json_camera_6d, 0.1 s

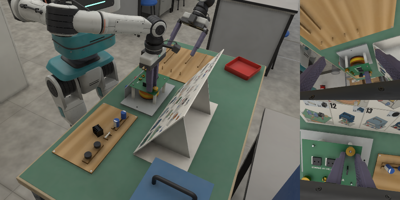R 6 -55 983, -4 76 65, -48 55 -68, 25. L 151 -253 1164, -46 88 12, 75 46 -48, 128. Base. Camera 686, 5 -76 -65
{"right": {"position": [0.006, -0.055, 0.983], "rotation": [0.876, 0.341, -0.343, -0.481, 0.550, -0.683], "gripper": 0.025}, "left": {"position": [0.151, -0.253, 1.164], "rotation": [0.473, 0.134, 0.871, 0.749, 0.460, -0.477], "gripper": 0.128}, "base": [0.000, 0.000, 0.000]}

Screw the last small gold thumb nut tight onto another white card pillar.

{"right": {"position": [0.028, -0.044, 0.971], "rotation": [0.875, 0.346, -0.340, -0.482, 0.550, -0.682], "gripper": 0.025}, "left": {"position": [0.151, -0.253, 1.164], "rotation": [0.473, 0.133, 0.871, 0.749, 0.460, -0.477], "gripper": 0.128}, "base": [0.000, 0.000, 0.000]}
